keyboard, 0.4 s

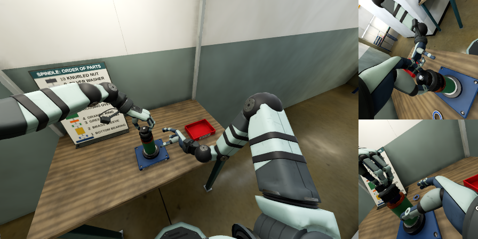R -75 455 355, -98 20 2, 2 1 100, 80, tips 13 -7 104, 20 86 105, 5 86 105, -8 34 55. L -151 393 355, 0 100 -1, -100 0 -6, 32, tips 9 -14 104, 21 -59 105, 5 -58 105, -8 -34 50. Base. Camera 602, 0 69 73, 100 0 0

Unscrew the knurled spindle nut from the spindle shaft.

R> a1 w1 x1 L> a1 w2 q43 x32 thumb 4 -5 -2 index -1 4 -1 middle 0 1 0 ring 0 -1 -1
